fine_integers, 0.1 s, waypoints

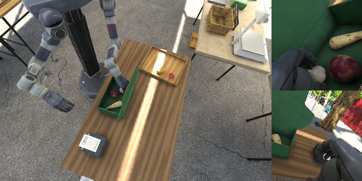R 441 -449 188, 29 25 -92, 93 13 33, 62, tips 15 8 125, 21 86 126, 4 85 125, -12 86 122, -27 88 109. L 549 -97 36, 12 -1 -99, -99 7 -12, 43, tips 15 -17 125, 21 -74 125, 4 -75 126, -13 -68 122, -28 -70 109. Base. Camera 909 -422 1015, -26 36 -90, 72 69 7
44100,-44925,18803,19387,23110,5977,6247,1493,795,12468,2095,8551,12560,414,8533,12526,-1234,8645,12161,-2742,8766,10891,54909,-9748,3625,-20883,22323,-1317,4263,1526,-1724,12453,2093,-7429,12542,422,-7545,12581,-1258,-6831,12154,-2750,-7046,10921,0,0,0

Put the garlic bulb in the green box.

44101,-44914,18803,19296,23136,5969,6250,1507,761,12468,2091,8571,12559,412,8506,12527,-1238,8625,12161,-2742,8771,10889,54881,-9763,2549,-20877,22323,-1349,2838,1618,-3102,12243,2100,-6560,12430,393,-6954,12442,-1261,-6825,12157,-2743,-7032,10920,-18,23,3
